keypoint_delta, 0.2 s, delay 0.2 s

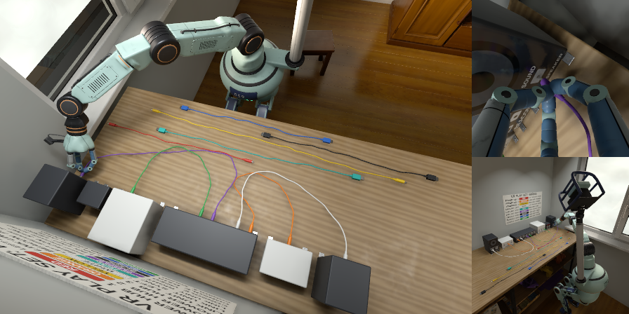R -620 818 334, -20 76 -61, 25 64 72, 0, tips 0 -3 141, 10 2 144, -9 3 144. Base. Camera 1649, -5 91 41, 100 6 0

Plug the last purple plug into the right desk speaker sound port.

R499500497494484482506516518t500515489i470486474m530485474 B500500500
